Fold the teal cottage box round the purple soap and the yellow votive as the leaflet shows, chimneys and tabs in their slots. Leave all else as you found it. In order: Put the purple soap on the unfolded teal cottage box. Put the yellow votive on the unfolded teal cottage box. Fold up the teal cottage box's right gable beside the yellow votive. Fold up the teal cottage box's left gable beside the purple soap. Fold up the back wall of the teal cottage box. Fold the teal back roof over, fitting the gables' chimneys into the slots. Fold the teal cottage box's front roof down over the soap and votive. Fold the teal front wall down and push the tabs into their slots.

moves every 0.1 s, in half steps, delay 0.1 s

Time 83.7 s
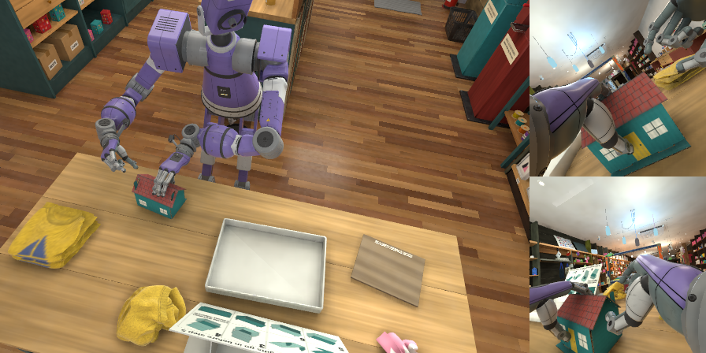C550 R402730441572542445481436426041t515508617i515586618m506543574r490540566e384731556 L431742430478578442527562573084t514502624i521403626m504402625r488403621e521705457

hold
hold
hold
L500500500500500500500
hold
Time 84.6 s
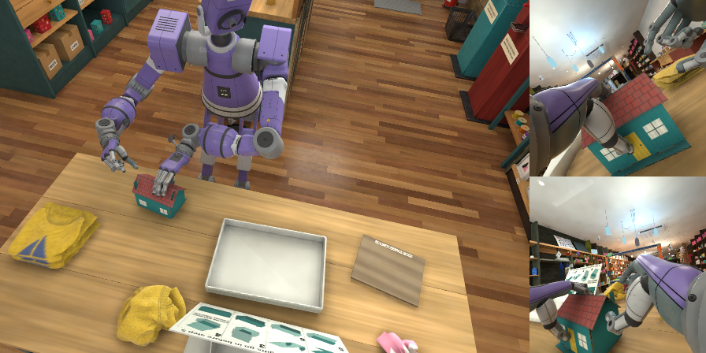C550 R402730441572542445481436426041t515508617i515586618m506543574r490540566e384731556 L431742430478578442527562573084t515502624i521403626m504403625r487403622e521705456

hold
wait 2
R492490503t500497505i500502507 Lt500489501i500506501m500503500r500502500
R484480503t499490507i500510507 Lt499500500i500500501m500500501r500500501
R482474503t500485506i501512506 L500496500506498498500t500501500i500499500m500499500r500499500
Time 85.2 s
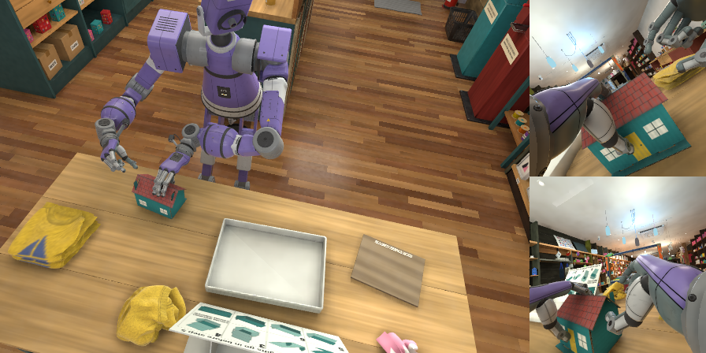C550 R402729441572542445481436426042t515507618i515587620m506543574r490540566e383730556 L431742430478578442527562573084t515502624i521403626m504403625r487403622e521705456

R482474501t502485502i501515500 L502490498518498493500t500501500i500499500m500498500r500498500
R482474501t502490499 L508474497525500490500t500501500i500501500m500497499r500497500
R482474501t500495498 L514454497527500490500t500502500i500497499m500497500r500497500e515460481
R482474503t499498499 L522434496525500490500t501508499i500492498m500493500r500493500e521448479
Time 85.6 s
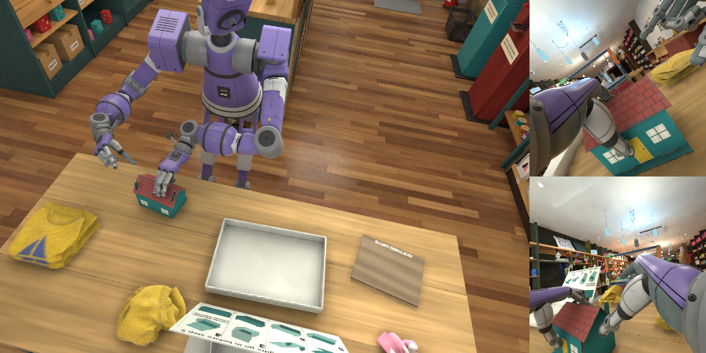C550 R398724441572542445481436426067t516491624i515603625m506543574r490540566e380727556 L432741430482584449529554579088t515505624i521404627m504401626r487402622e522702455

R482476503 L530418494525500490500i500491497r500493500e525444478
R482476503 L534414494525500490500i500492498e527442480
R482476501 L534416494525500490500t500501500e523442482
R482474501 L534410492525500490500e519440487
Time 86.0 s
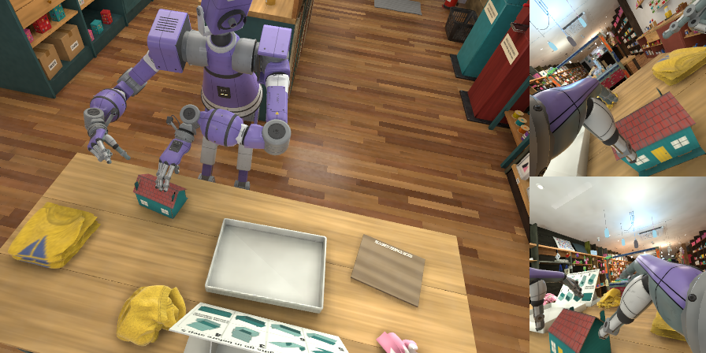C550 R394718442572542445481436426070t515488623i515603625m506543574r490540566e377725557 L438724430488594468532534588096t515512623i520398625m504394626r487393622e526691451

R484476501 L530420494525500490500e515448489
R490486503 L520448497516500495500
L508482499506500498500
R500498500
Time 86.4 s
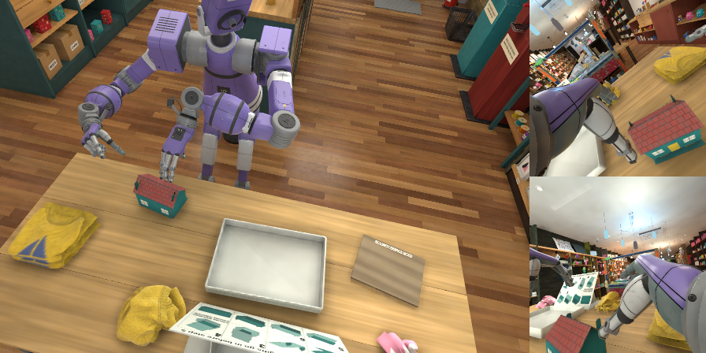C550 R391714442572542445481436426070t515488623i515603625m506543574r490540566e374722557 L445708429494598483534518592096t515512623i521395624m504394626r487393622e530681448

hold
hold
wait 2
R500500502
Ri500502499
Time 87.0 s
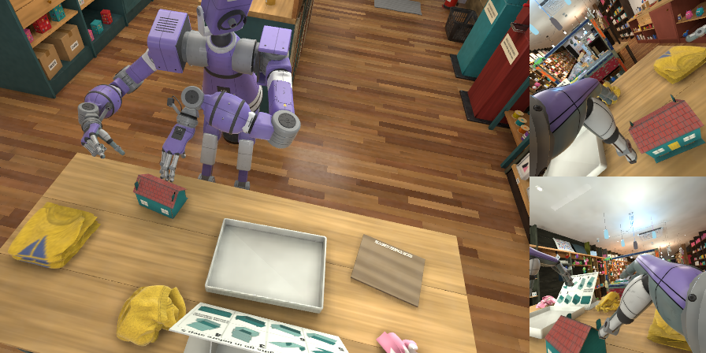C550 R391713442572542445481436426070t515488623i515603625m506543574r490540566e374722557 L445708429494598484534518592096t515512623i521395624m504394626r487393622e530681448

hold
hold
hold
hold
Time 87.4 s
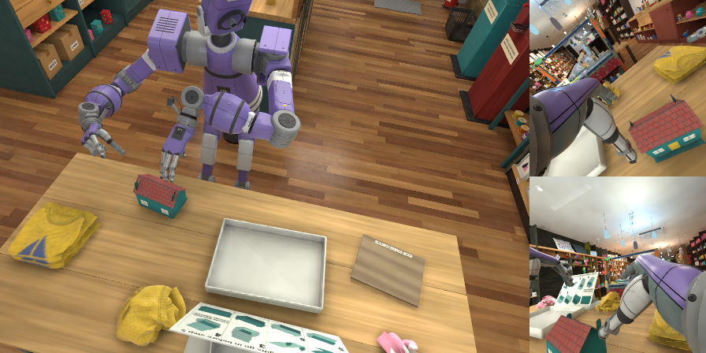C550 R391713442572542445481436426069t515488623i516601625m506543574r490540566e374722557 L445708429494598484534518592096t515512623i521395624m504394626r487393622e530681448

hold
hold
hold
hold
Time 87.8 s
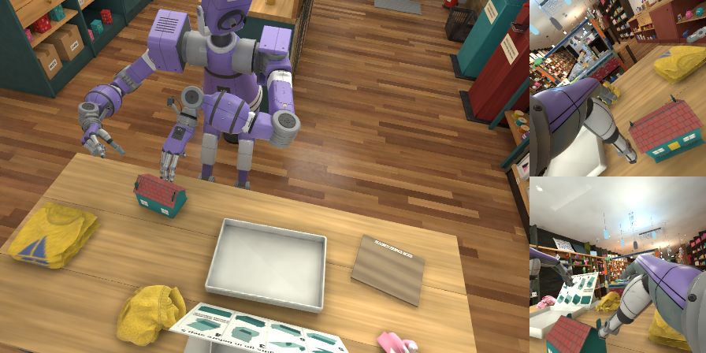C550 R391713442572542445481436426069t515488623i516601625m506543574r490540566e374722557 L445708429494598484534518592096t515512623i521395624m504394626r487393622e530681448

hold
hold
hold
hold
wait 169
done
